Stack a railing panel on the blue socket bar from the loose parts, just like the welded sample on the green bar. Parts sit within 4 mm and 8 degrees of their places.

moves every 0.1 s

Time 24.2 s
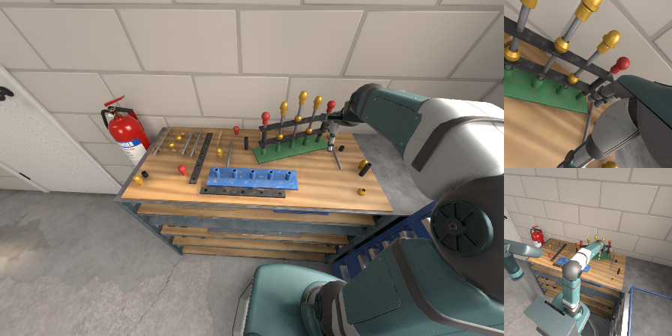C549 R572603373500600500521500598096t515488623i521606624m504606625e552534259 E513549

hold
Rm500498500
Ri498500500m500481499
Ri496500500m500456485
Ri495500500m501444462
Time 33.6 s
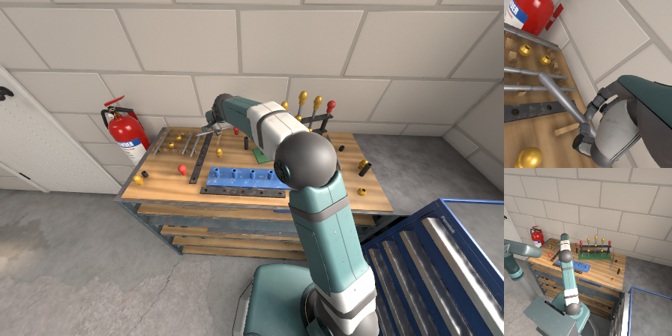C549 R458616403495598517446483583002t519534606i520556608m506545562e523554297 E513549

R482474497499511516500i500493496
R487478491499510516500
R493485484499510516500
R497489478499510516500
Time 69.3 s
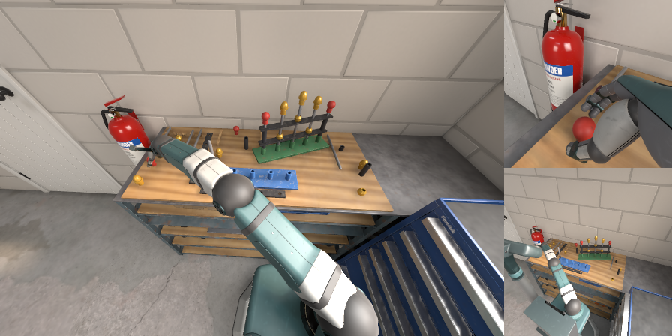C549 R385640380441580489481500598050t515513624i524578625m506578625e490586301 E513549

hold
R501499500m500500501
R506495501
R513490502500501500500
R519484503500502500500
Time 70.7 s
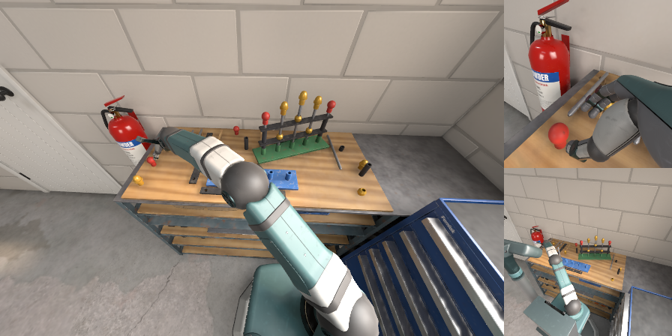C549 R396631382441580492485500599049t516515624i524579625m506578626e497574299 E513549

Rt549540486i502541491m500536500
Rt549560468i502554478m499558489
Rt521568456i501542477m498559477
Rt489557460m498540477
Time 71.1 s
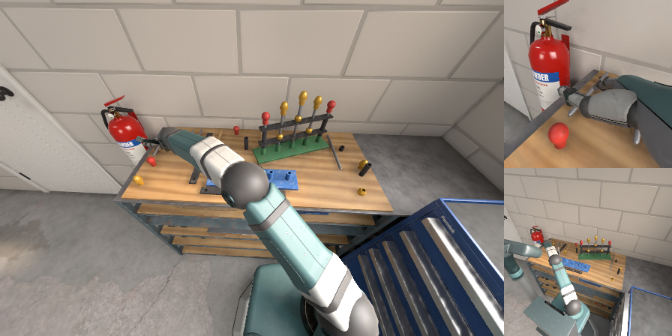C549 R396631382441580492485500599048t573570598i526632608m505634618e497574299 E513549

Rt483534475i500509492
Rt493511491i499500501m500504496
Rt498495504i494480517m499478515
Rt495479512i490447527m499430519
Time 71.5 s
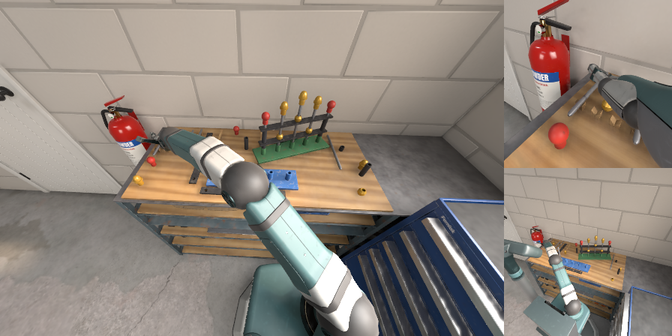C549 R396631382441580492485500599025t559601576i525636606m504647608e497574299 E513549

Rt484465513i492421521m501400487
Rt472455503i497430508m503417459
Rt471460498i500456498m503459455
Rt478473494i501482497
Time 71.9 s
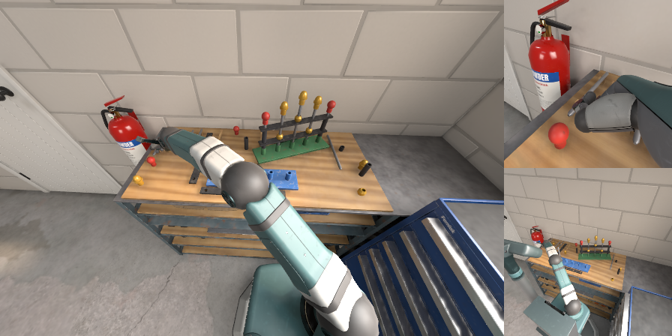C549 R396631382441580492485500599000t534558586i517555626m506545585e497574299 E513549

Rt489490494m500498493
Rt495497496i501496499m500500495
R501496500t498498498i500498500m500500496
R501489500
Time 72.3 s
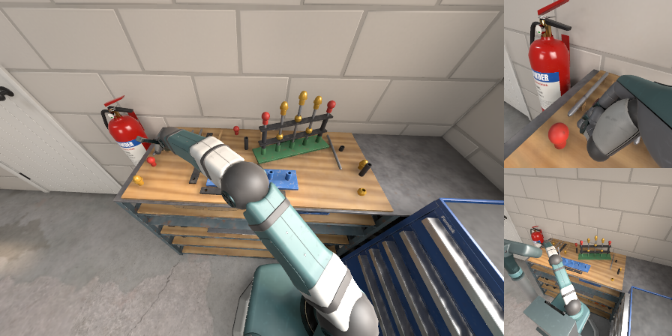C549 R396631382441580492485500599000t522546581i517549625m506544575e497574299 E513549

R503486498502499500500
R508489495504497498500
R516495491506495496500
R523499487509493494500i500501500
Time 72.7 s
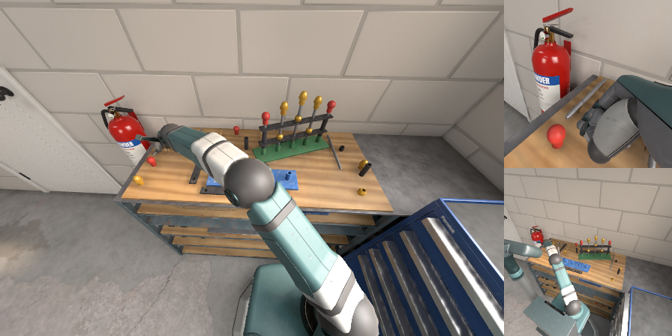C549 R400627380443582494481495598000t521544581i517547624m506544575e500568296 E513549

R528501484512491493500
R530503482513490493500
R530504481513490492500
R530505481513490492500i500502501
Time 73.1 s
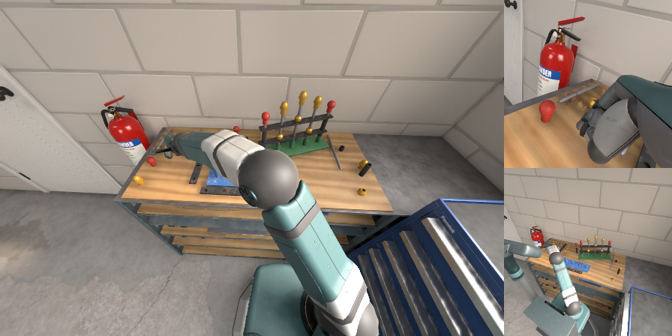C549 R411628375451587501469481593000t521544580i518546624m506544575e509556290 E513549

R529505481513491492500
R529505480513491492500
R529505480513491492500
R528505480513491491500
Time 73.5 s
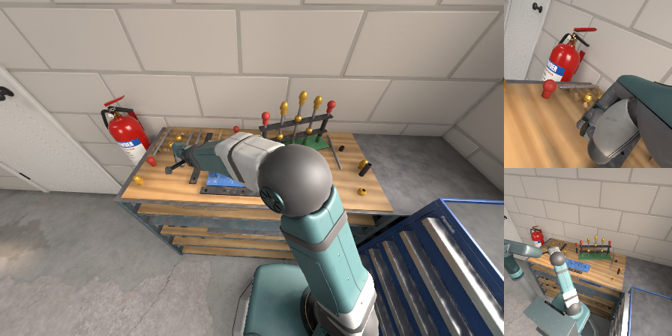C549 R424630367460591513454468583000t521544580i518548625m506544575e516548283 E513549

R527505481513491491500
R525506482513492492500
R521507485510494494500
R515508489507496495500
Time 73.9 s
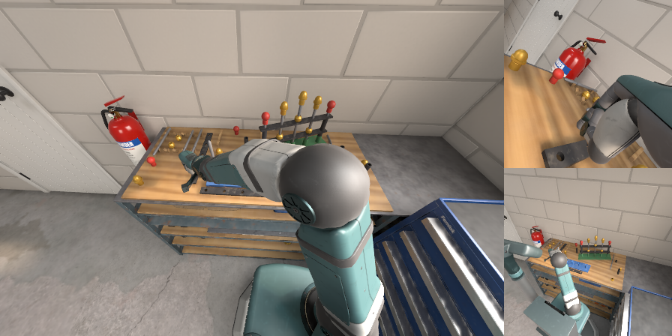C549 R435632360468591526441459569000t521544580i518548625m506544575e522544278 E513549

R509510494505497496500
R504513497
R501512499
R500506500
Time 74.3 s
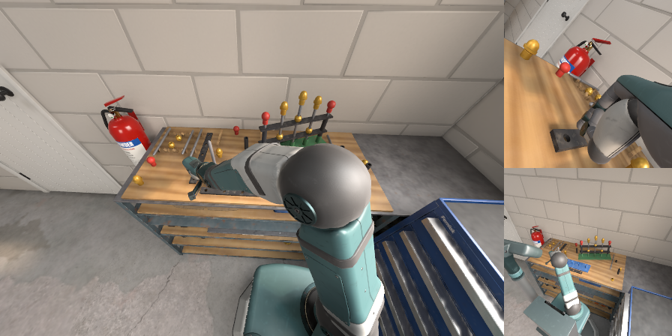C549 R439637358470591531437457565000t521544580i518548625m506544575e522544278 E513549

hold
hold
R500508500
R499516500
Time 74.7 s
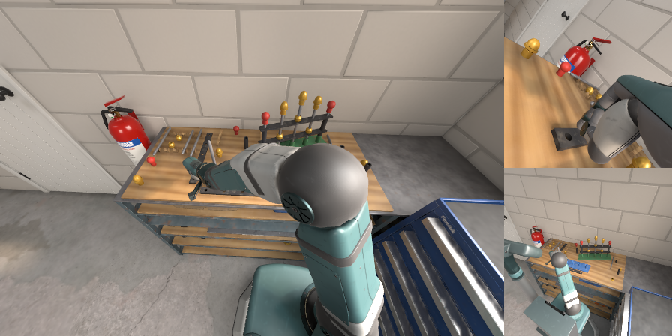C549 R439638358470590531437457565000t521544580i518548625m506544575e521544279 E513549

R499518501
R499514500
R496508498500499500500
R490504496
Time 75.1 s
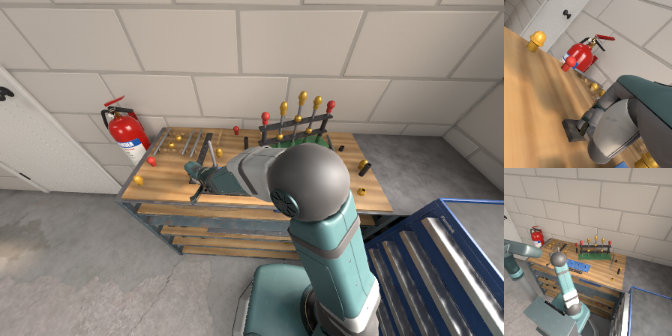C549 R437644358470590531437457564000t521544580i517548625m506544575e518547281 E513549

R483504495499497500500
R479504493499496500500
R476503491500496500500i499499500
R474499491500496500500
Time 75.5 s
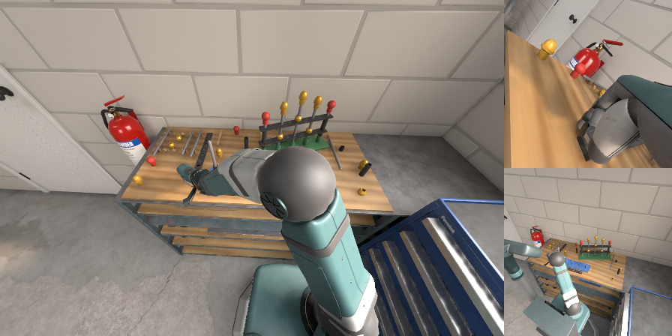C549 R431645355469591529434458562000t521544580i518548625m506544575e515548282 E513549

R474499490500496500500
R474499491500496500500i500501500
R474500490500496500500
R475500490500496500500
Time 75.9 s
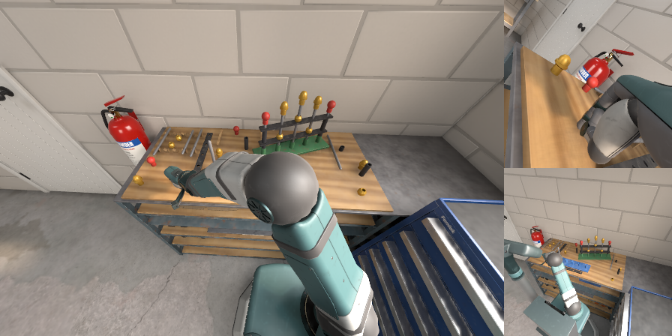C549 R420645352468591527430458558000t521544580i517547624m506544575e510551282 E513549

R474499491500496500500
R474499491500496500500
R474500490500496501500
R475500490500496501500
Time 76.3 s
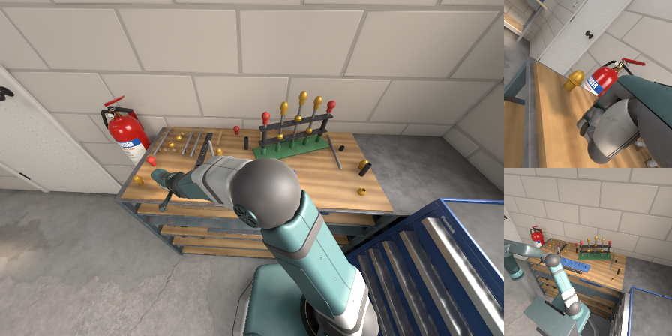C549 R408645347466591525427458553000t521544580i517548624m506544575e505554282 E513549

R475500491500496500500
R474499491500496500500
R474500491500496501500
R475500490500497501500
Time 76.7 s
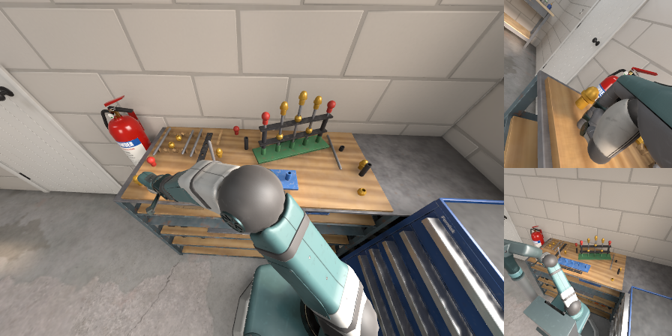C549 R397645344465591523424458549000t521544580i517548624m506544575e500558281 E513549

R476500491500497500500
R477500491500497500500
R481499493
R487498495500498501500
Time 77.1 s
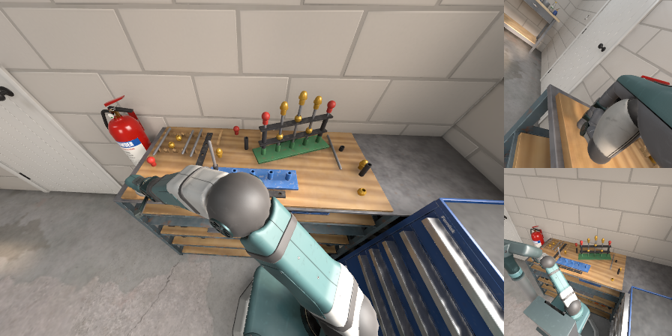C549 R388645340464591521422458546000t521544580i517548624m506544575e496562281 E513549

R494492498
R501487499500500500500
R503479500
R502475500
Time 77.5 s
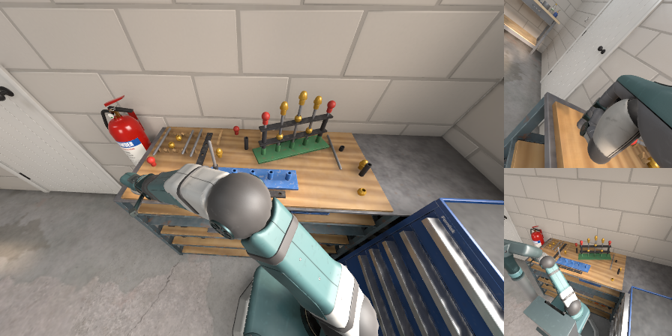C549 R387640340463591521422458546000t521544580i517548624m506544575e497560280 E513549

R500478500
R500484500
R500492500
hold
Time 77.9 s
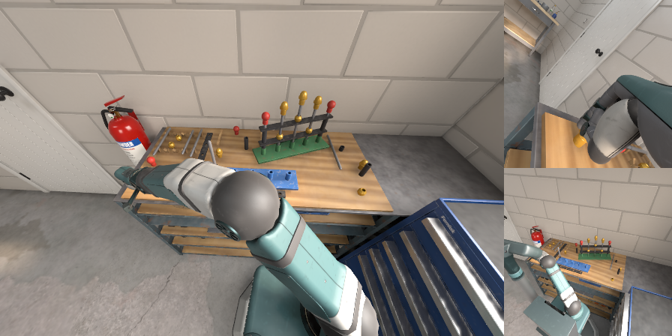C549 R387633340463591521422458546000t521544580i517548624m506544575e499558279 E513549

hold
hold
R500492500
R502486501
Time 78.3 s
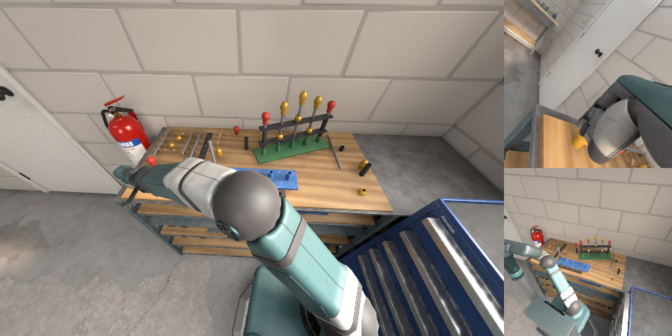C549 R387630340463591521422458546000t521544580i517548624m506544575e499557279 E513549

R511487503500501500500
R522494507500503500500
R535498511500505500500
R545502515500506500500
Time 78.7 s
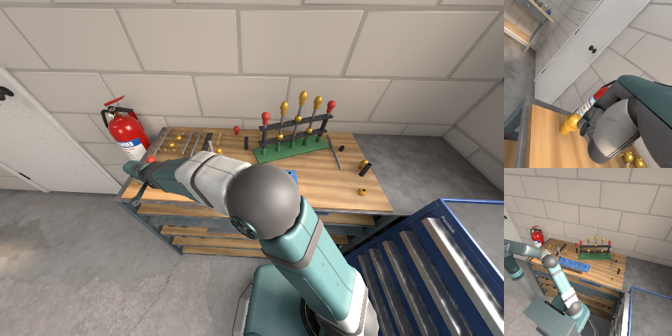C549 R398628343464591523424458550000t521544580i517548624m506544575e505553278 E513549

R550504517500507500500
R551505518500507500500
R551505519500508499500
R551504519500508499500
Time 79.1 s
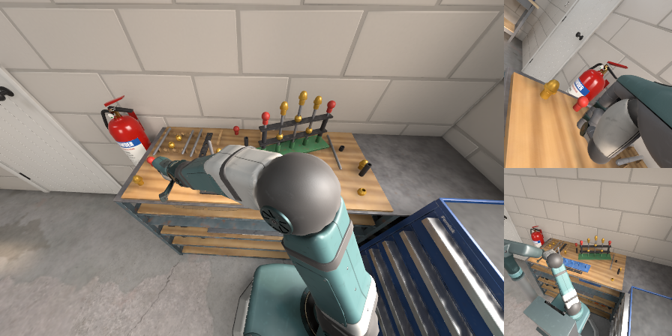C549 R419630351467590527430457557000t521544580i517548624m506544575e515546277 E513549

R550505518500508499500
R547507516500507499500
R537508513500506499500
R527510510500505500500
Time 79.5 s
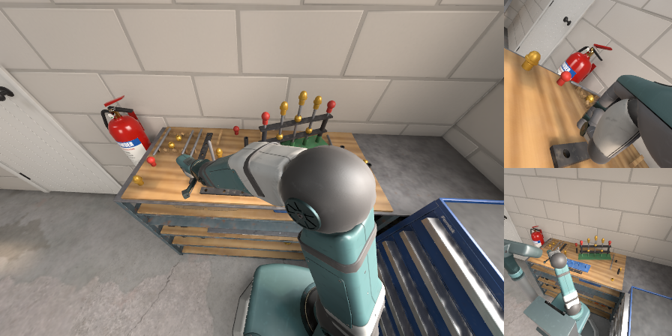C549 R436633357470590530436457564000t521544580i517548624m506544575e522543276 E513549

R515513507
R506515503
R501509501
R501503501
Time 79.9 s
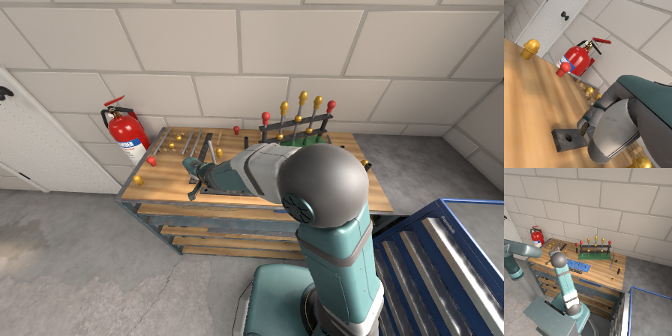C549 R438638358470590530437457565000t521544580i517548624m506544575e522544278 E513549

hold
hold
R499508500
R499515500500500499500
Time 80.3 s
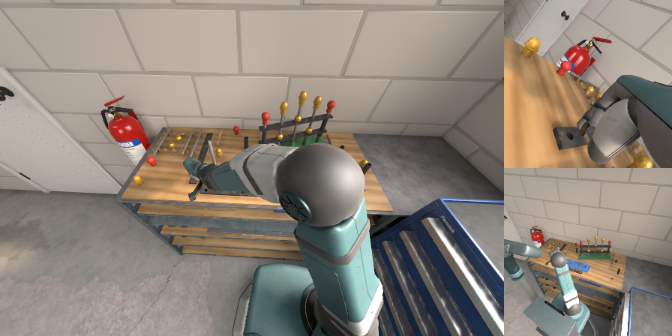C549 R438640358470591530437458565000t521544580i517548624m506544575e521544279 E513549

R499518500
R500514500
R501508500500500500500
Ri499503501
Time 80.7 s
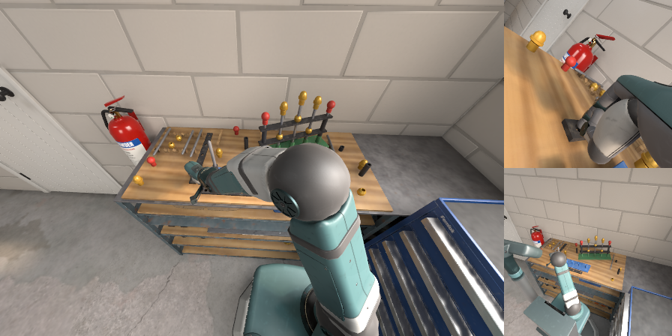C549 R438644358470590531437457565000t521544580i517549624m506544575e519546281 E513549

Ri499503501
Ri499503501
Ri500502501
R501501500
R501498500i500499500
R501498500500500500500i500497499
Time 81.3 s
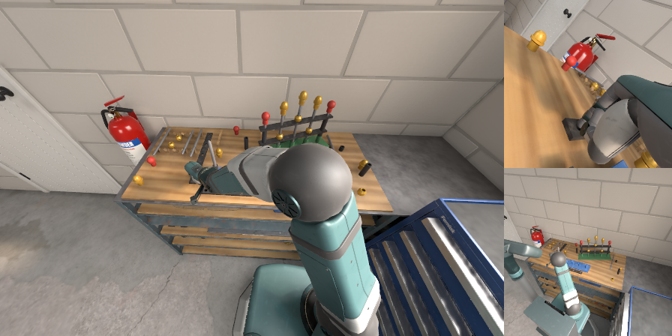C549 R439644358471591530436458565000t521544580i517551625m506544575e519546281 E513549

R502499500
R501503500
R500504500
R500503500
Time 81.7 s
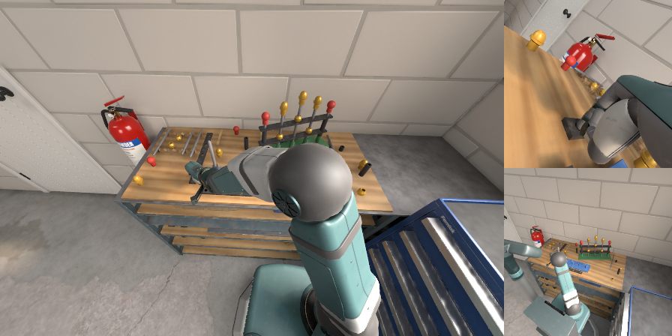C549 R439644358470591530437458565000t521544580i517548624m506544575e519546281 E513549

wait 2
R498503500
R495503499
R491503497499499500500
R488503496499498500500
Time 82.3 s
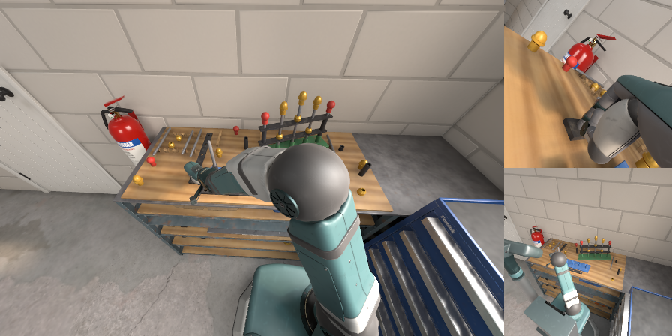C549 R438644357470591530436458564000t521544580i517547624m506544575e518547281 E513549

R485501496500497500500
R483501494500497500500
R484501494500497500500i500502501
R487501495
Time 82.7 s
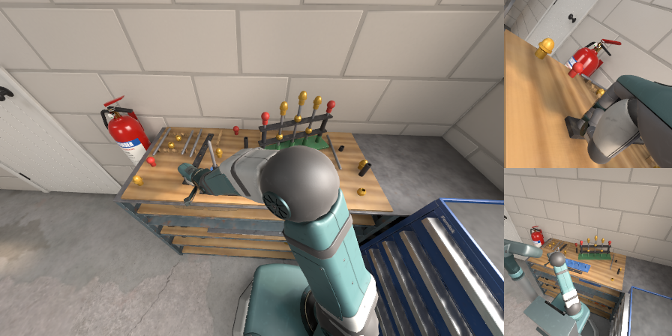C549 R432644356469591529434458562000t521544580i517548624m506544575e516548281 E513549

hold
hold
hold
R492502496500498500500
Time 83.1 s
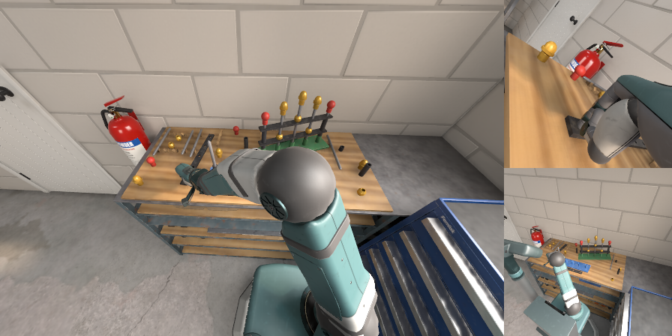C549 R430644355469591529434458562000t521544580i517548625m506544575e515548281 E513549

R486502493500497500500
R479502491500496499500
R475502490500496499500i500501500
R472503489500496500500
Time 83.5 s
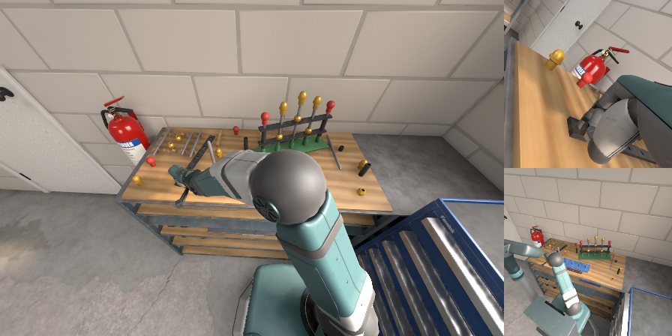C549 R424644353468591528431458559000t521544580i517547624m506544575e512550281 E513549

R471503489500496500500
R470503488500496500500i499503501
R470503488500496500500
R470503488500496500500
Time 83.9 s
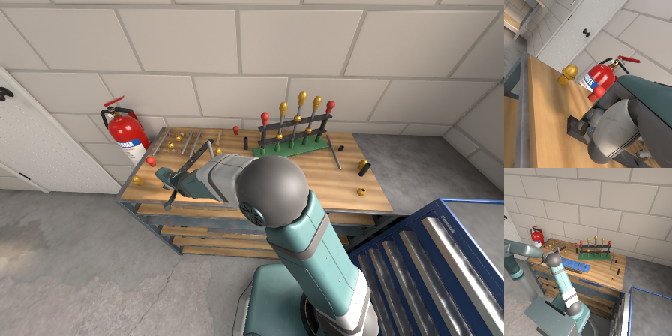C549 R413644349467591526428458555000t521544580i517547624m506544575e507552281 E513549

R470503488500496500500
R470502488499496500500
R470502487500496500500
R470502488500496500500
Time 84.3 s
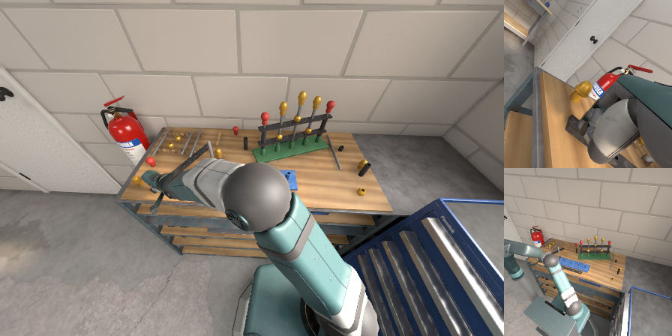C549 R401644345465591524424458550000t521544580i517548625m506544575e502556281 E513549

R470502488500496501500
R471502488500496501500
R473502488500496500500
R477502490
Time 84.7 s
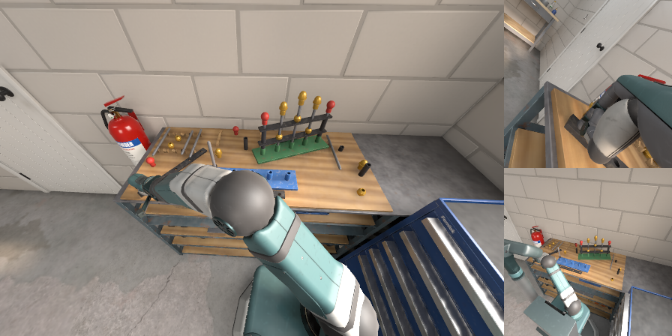C549 R391644341464591522422458547000t521544580i517548624m506544575e497560281 E513549

R483500493500498500500
R492491495
R499481498
R501475499
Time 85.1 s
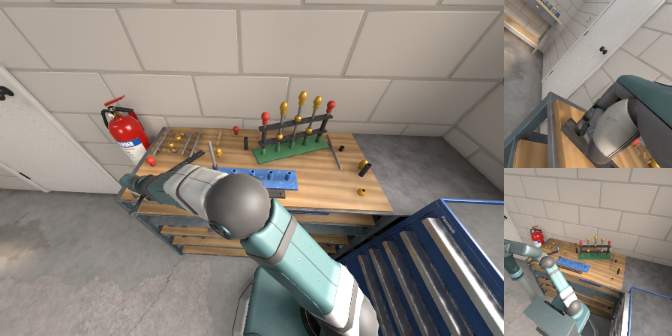C549 R387641339464591521421458545000t521544580i517549625m506544575e497560280 E513549

R501477500i500499500
R500486500
hold
hold
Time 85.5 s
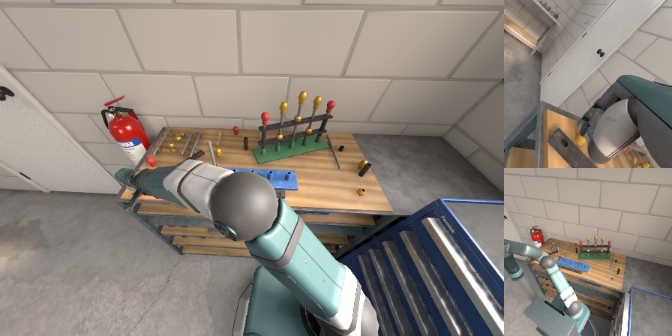C549 R387634339464591521421458545000t521544580i517548625m506544575e498558279 E513549

hold
R510500500497502500500
R522500501494505501500
R536499503491508501500
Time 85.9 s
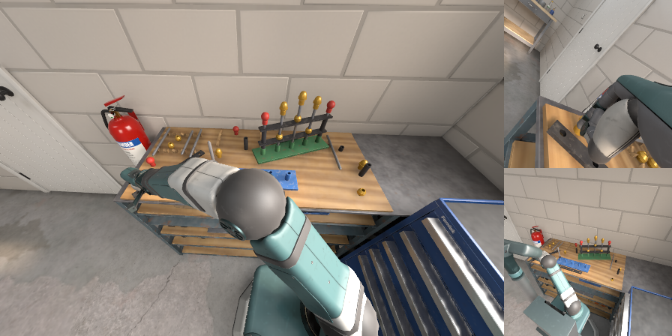C549 R393635340464592518424460551000t521544580i517548625m506544575e501556279 E513549

R547500503488511500500
R554500503486513500500
R556500503486514500500
R556501503487514499500
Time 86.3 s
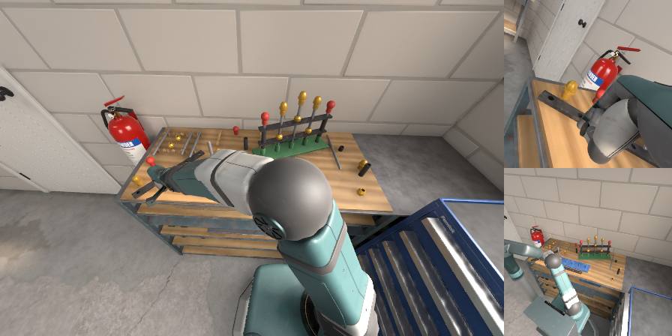C549 R415635340466594507436471571000t521544580i517548625m506544575e512547276 E513549

R557501503487514499500
R558500502487515499500
R557500502487515499500
R557501502488515498500
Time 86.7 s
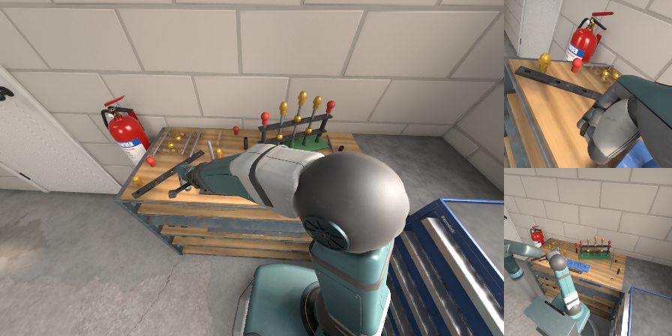C549 R435635340466594498450484585000t521544580i517548625m506544575e525540271 E513549

R557501501488515498500
R557500501488516498500
R557500500489516498500
R556501500489516498500
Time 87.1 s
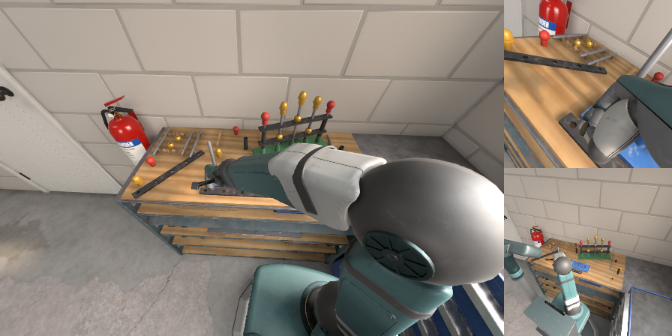C549 R461635339466593489473501596000t521544580i517548625m506544575e536536265 E513549

R556501500489517498500
R555501500490517498500
R555501499490516498500
R555501498490517497500
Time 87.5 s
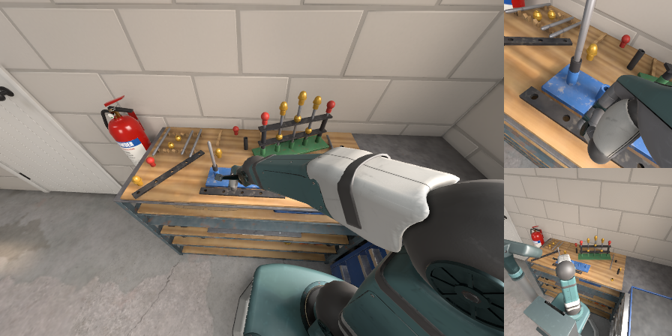C549 R483635338465592484497516599000t521544580i517548625m506544575e544534257 E513549

R554501498490517497500
R551500498491516497500
R546500498492514497500
R536501499493511498500
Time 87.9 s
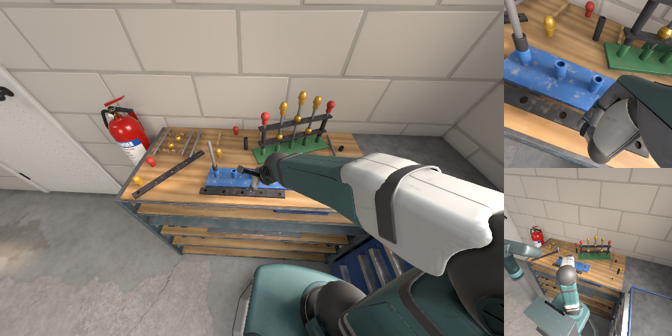C549 R502636337463591480519528594000t521544580i517548625m506544575e549534251 E513549

R525501500495507498500
R514500501
hold
hold
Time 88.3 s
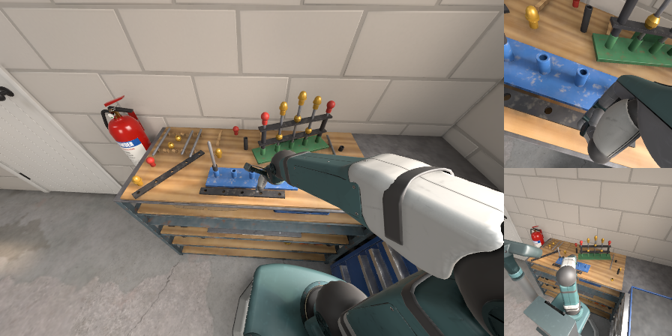C549 R506636337463591479523531592000t521544580i517548625m506544575e550534250 E513549

hold
R501500500500501500500
hold
R500499500500500500500
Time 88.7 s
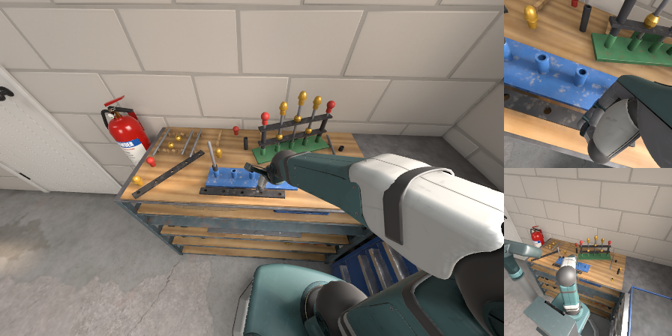C549 R506636337463591479524531592000t521544580i517548625m506544575e550534250 E513549

R500495501e500495500
R500490500e500490501
R501486500e500484501
R500482500e500481500
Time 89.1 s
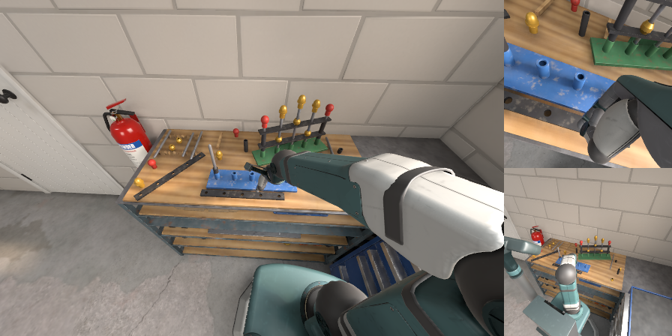C549 R506636337463591479524531592000t521544580i517548625m506544575e550534250 E513549

R500477500e501479499
R500472500e501478496
R500474500e501478498
R500477500e500479499
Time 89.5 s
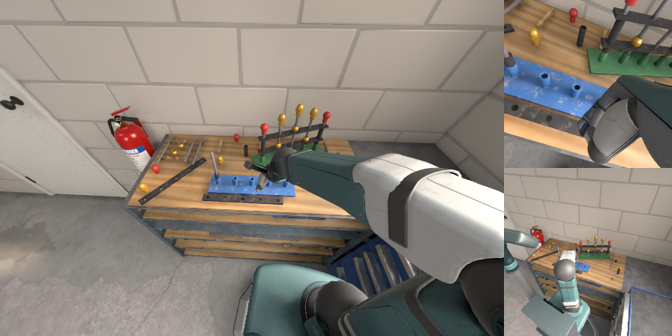C549 R506634337463591479524531592000t521544580i517548625m506544575e550535249 E513549

R500480500e500479501
R500480500e500479501
R500479500e500479500
R500479500e500479500
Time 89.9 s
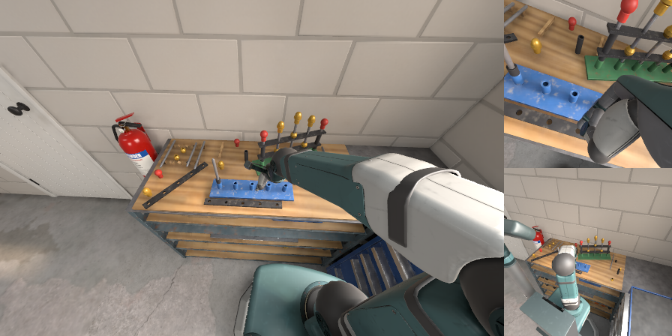C549 R506634337463591479524531592000t521544580i517548625m506544575e550535249 E513549

R500479500e500479500
R500480500e500479500
R500480500e500479500
R500480499e500479500
